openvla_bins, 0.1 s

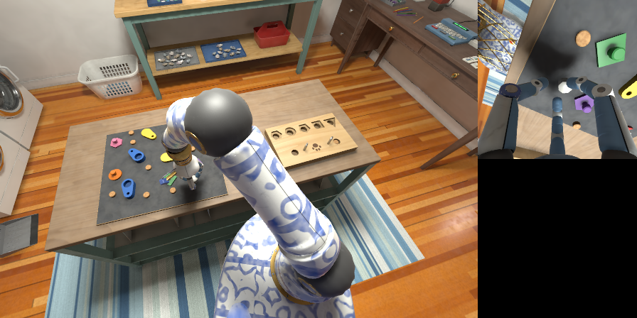R -182 80 791, 0 54 84, -30 -80 51, 35, tips 0 -25 147, 22 13 147, -22 13 147. Base. Camera 774, 0 -53 -85

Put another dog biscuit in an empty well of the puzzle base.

111 133 127 128 126 125 62 128 128 128 128 128 128 128 128 128 128 128 128
